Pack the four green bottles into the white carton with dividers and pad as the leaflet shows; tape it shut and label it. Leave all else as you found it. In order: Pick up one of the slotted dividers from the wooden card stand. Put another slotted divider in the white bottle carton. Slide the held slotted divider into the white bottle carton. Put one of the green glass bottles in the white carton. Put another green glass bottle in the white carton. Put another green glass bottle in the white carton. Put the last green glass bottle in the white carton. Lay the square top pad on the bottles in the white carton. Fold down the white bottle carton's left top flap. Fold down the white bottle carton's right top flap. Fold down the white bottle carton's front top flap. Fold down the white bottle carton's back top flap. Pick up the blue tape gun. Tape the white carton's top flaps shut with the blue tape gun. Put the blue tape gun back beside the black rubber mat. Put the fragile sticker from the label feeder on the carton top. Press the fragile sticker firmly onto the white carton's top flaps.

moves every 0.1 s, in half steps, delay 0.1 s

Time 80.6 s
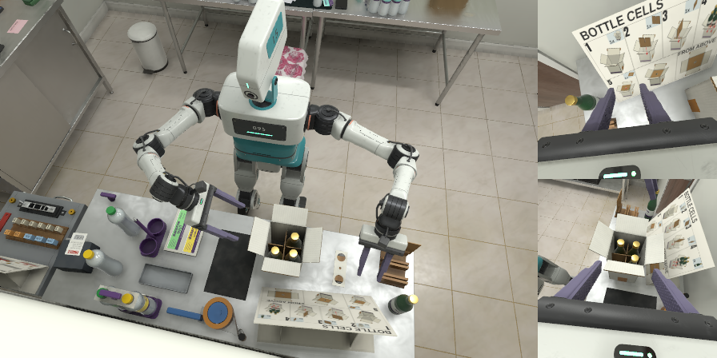C562 R476745342570571490486500401101e395733406 L583769304490584446403504524050e618743403

L568510479487468502500e514510517
L566510480487468502500
L567510481487468502500
L569510480487466502500
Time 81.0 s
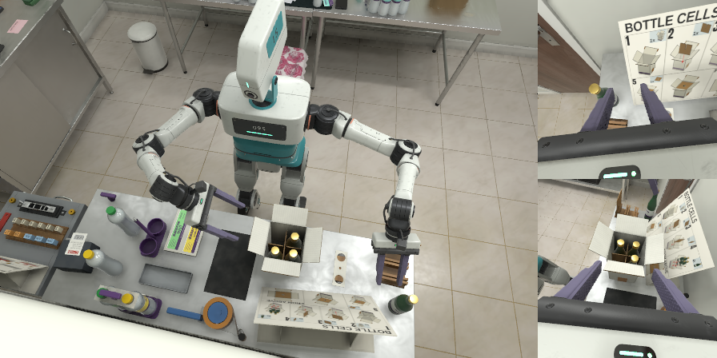C562 R476745342570571490486500401101e395733406 L598771299504578438400504499053e621745407

L568508479487466502500
L567508481487468502500
L564508484489470502500
L539506490494480502500
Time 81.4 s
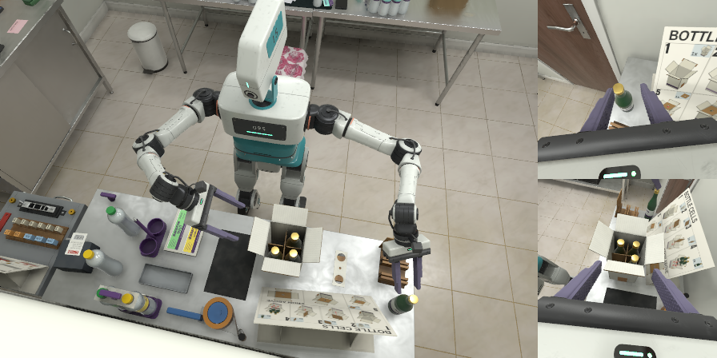C562 R476745342570571490486500401101e395733406 L613773295519572433404501473053e621746408

L509502496497494499500
hold
hold
L504534488
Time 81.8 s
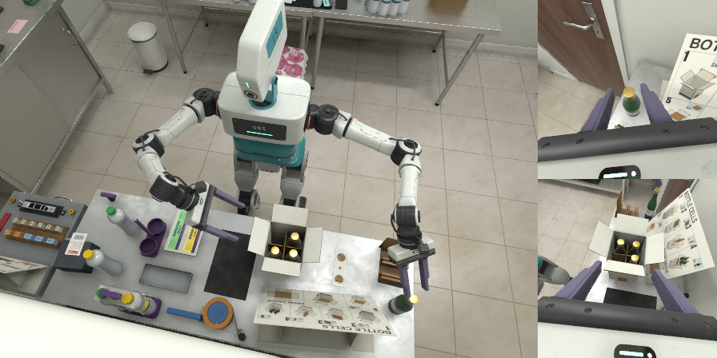C562 R476745342570571490486500401101e395733406 L616773294522571433405500468053e621747408

L508566476
L508564473
L507544478
L502520489
